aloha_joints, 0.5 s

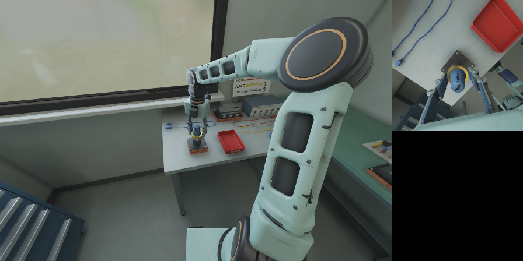R joints 24 29 53 99 -25 65 -121, 490 131 977, 0 0 -100, -38 -93 0, 58. Torso joints 295. Camera 4 135 1438, 73 0 -68, 0 -100 0
[0.427, 0.504, 0.933, 1.725, -0.439, 1.141, -2.118, 0.42, 0.295]

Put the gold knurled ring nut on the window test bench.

[0.547, 0.609, 1.150, 1.717, -0.587, 1.212, -2.912, 0.32, 0.296]
